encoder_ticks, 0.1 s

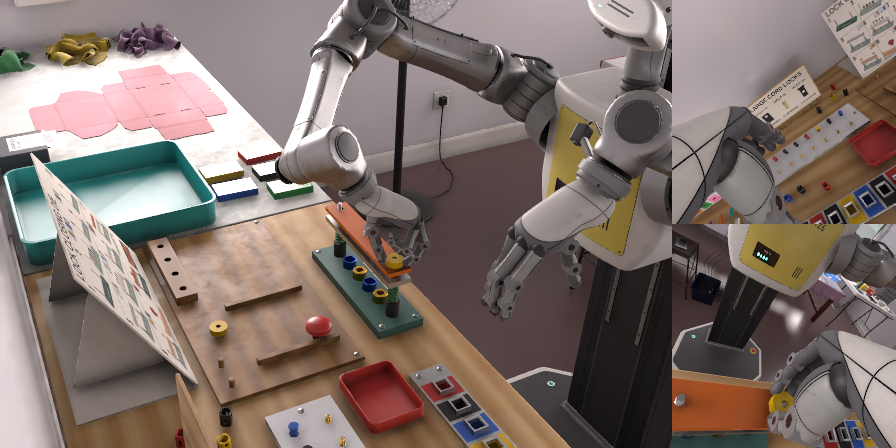R joints 113 41 -117 85 -20 77 63, 515 -27 132, -1 -2 -100, -89 45 0, 20, tips 15 31 134, 27 64 135, 7 71 136, -11 47 60. L joints 76 93 -38 134 90 -87 63, 518 320 296, 0 0 -100, -100 0 0, 104, tips 9 10 133, 25 -112 135, 7 -113 135, -11 -113 131. Torso joints 573. Base. Camera 1088 926 882, -37 -76 -53, -90 44 0
3330,2516,721,3017,1825,2923,2768,20,15,31,134,27,64,135,7,71,136,-11,47,60,2911,3103,1613,3572,3074,1055,2767,104,9,10,133,25,-112,135,7,-113,135,-11,-113,131,573,0,0,2048

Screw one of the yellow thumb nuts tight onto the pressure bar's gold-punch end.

3331,2519,721,3022,1830,2900,2787,7,15,33,134,27,63,135,7,70,136,-11,46,61,2911,3104,1613,3571,3074,1056,2767,104,9,10,133,25,-112,135,7,-113,135,-11,-113,131,573,0,0,2048
